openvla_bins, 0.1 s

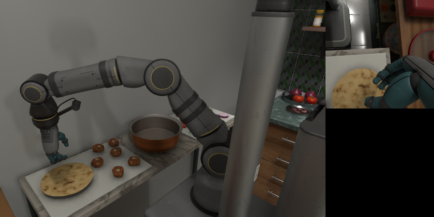R -300 128 694, 5 43 90, -8 90 -43, 24, tips 12 21 105, 18 57 106, 3 57 105. Base. Camera 586, 2 -92 -40

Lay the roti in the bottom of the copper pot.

122 139 123 131 119 123 75 128 128 128 128 128 128 128 128 128 128 128 128
